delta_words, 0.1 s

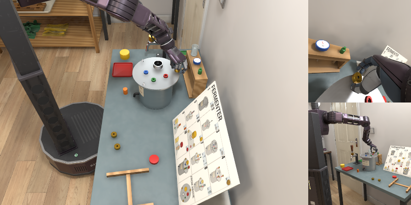R 113 781 866, 0 100 0, 82 0 -57, 36, tips 12 15 104, 20 64 105, 6 63 105, -9 34 52, -18 33 47. Base. Camera 1722, 1 76 65, 100 -1 0

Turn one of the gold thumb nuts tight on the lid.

R right 0 ccw 28 close 2t500501500i499499500m500499500r500500502l500500502 B500500500
